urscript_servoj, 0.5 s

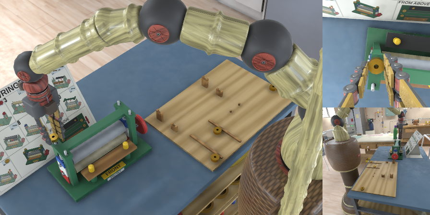R joints -33 45 23 54 0 57 -154, 669 408 1067, 0 -1 -100, 12 -99 1, 27. Torso joints 407. Base. Camera -245 782 2110, 52 -47 -71, -70 -71 -4
servoj([-0.5702, 0.7872, 0.4070, 0.9492, -0.0076, 0.9997, -2.6866])
rq_move(202)
set_torso([0.407])
set_base([0.000, 0.000, 0.0000])

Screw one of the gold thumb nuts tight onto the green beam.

servoj([-0.5703, 0.7953, 0.4071, 0.9445, -0.0076, 0.9962, -2.6863])
rq_move(217)
